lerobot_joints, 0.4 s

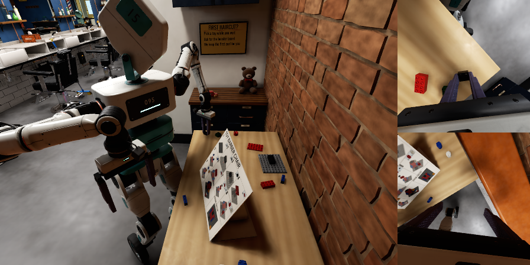R joints 116 55 -99 108 -72 97 -127, 420 -260 319, 0 0 -100, 0 -100 0, 128. L joints 53 134 -126 132 59 -27 -79, 6 473 35, 0 0 -100, -100 -5 0, 30. Torso joints 346. Base. Camera 907 -415 819, -63 57 -53, 69 72 -5
{"right_j1.pos": 115.7, "right_j2.pos": 55.3, "right_j3.pos": -98.7, "right_j4.pos": 107.9, "right_j5.pos": -72.3, "right_j6.pos": 97.5, "right_j7.pos": -127.2, "right_grip.pos": 100, "left_j1.pos": 52.6, "left_j2.pos": 134.5, "left_j3.pos": -126.3, "left_j4.pos": 132.2, "left_j5.pos": 58.8, "left_j6.pos": -26.8, "left_j7.pos": -79.5, "left_grip.pos": 24, "t1.pos": 346.4, "forward.pos": 0.0, "left.pos": 0.0, "turn_left.pos": 0.0}

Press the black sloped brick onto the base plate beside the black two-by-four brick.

{"right_j1.pos": 115.7, "right_j2.pos": 55.3, "right_j3.pos": -98.7, "right_j4.pos": 107.9, "right_j5.pos": -72.2, "right_j6.pos": 97.5, "right_j7.pos": -127.3, "right_grip.pos": 100, "left_j1.pos": 54.4, "left_j2.pos": 131.7, "left_j3.pos": -114.5, "left_j4.pos": 134.8, "left_j5.pos": 66.8, "left_j6.pos": -37.7, "left_j7.pos": -64.3, "left_grip.pos": 0, "t1.pos": 346.2, "forward.pos": 0.0, "left.pos": 0.0, "turn_left.pos": 0.0}
